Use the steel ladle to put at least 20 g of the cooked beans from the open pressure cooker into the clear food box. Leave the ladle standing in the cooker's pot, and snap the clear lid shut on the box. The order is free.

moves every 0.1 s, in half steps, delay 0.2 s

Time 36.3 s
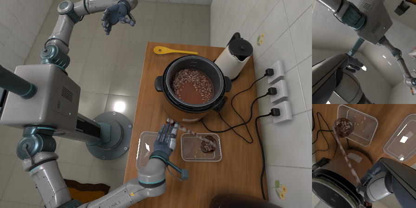C570 R514644281535500594504600499000t518540622i520556621m505548623r489547617l473551606e421646205 L457624387540474412592505540093t515510622i522396619m504395623r487395620l472398598e378648440

hold
hold
hold
hold
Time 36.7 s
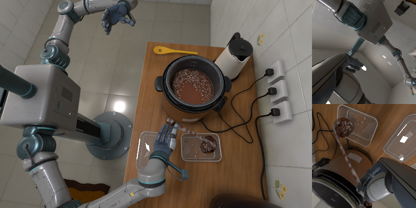C570 R514644281535500594504600499000t518540622i520556621m505548623r489547617l473551606e421646205 L457624387540474412592505540093t515510622i522396619m504395623r487395620l472398598e378648440

hold
R496510498497496492500m500496498
R490522495495494486500
R483532489493492480500
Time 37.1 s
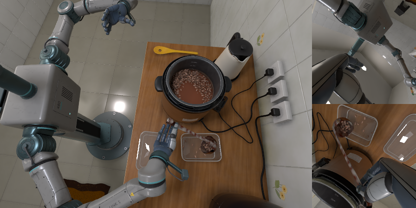C570 R514644281534500594505600499000t518540622i520556621m505548623r489547617l473551606e420646205 L457624387540474412592505540093t515510622i522396619m504395623r487395620l472398598e378648440

R481538487492490475500
R481542487492490473500
R481542489492488473500
R481540489492488473500
